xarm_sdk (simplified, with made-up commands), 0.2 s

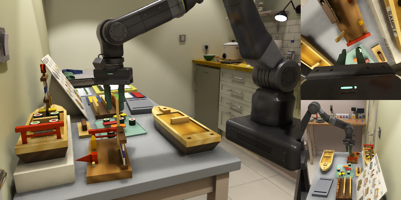R 175 576 134, 0 0 -100, 59 81 0, 30. Base. Camera -535 784 337, 88 -41 -25, -43 -90 -3
arm.set_servo_cartesian([174.6, 576.1, 133.7, 179.9, 0.2, 143.8])
arm.set_gripper_position(231)
base.move(0.0, 0.0, 0.0)

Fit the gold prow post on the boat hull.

arm.set_servo_cartesian([165.6, 608.4, 135.1, 179.9, 0.2, 152.8])
base.move(-0.2, 0.0, 0.0)
